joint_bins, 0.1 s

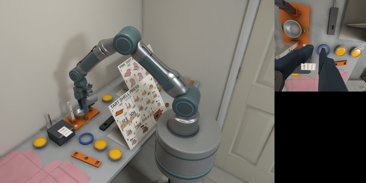R joints 2 42 93 5 49 -66, 610 -2 166, -7 7 -100, -87 48 9, 22. Torso joints 310. Base. Camera -7 939 1119, 24 -76 -60, -96 -30 0

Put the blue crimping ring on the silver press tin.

120 130 131 126 128 115 62 128 128 128 128
